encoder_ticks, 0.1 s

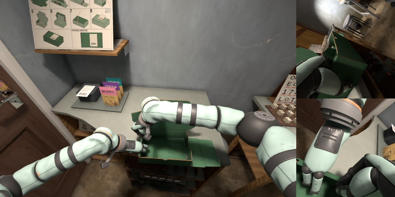R joints 84 21 -76 87 93 -75 32, 444 87 868, -4 -26 -97, 30 92 -26, 0, tips 11 28 104, 17 33 102, 4 34 101. L joints 25 47 -38 122 72 -61 -19, 401 99 821, 33 -9 -94, -10 99 -13, 4, tips 13 -40 102, 17 -56 104, 4 -58 105. Torso joints 235. Base. Head 8 34. Camera 148 12 1368, 74 11 -66, 14 -99 -2
3000,2292,1180,3037,3101,1197,2410,0,11,28,104,17,33,102,4,34,101,2337,2581,1621,3434,2871,1350,1834,4,13,-40,102,17,-56,104,4,-58,105,235,0,0,2048,2138,2433

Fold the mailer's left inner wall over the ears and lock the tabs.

2990,2288,1173,3027,3098,1199,2404,0,11,34,102,19,43,105,4,40,105,2339,2581,1622,3433,2874,1350,1833,0,17,-57,94,17,-44,100,4,-50,102,234,0,0,2048,2137,2433
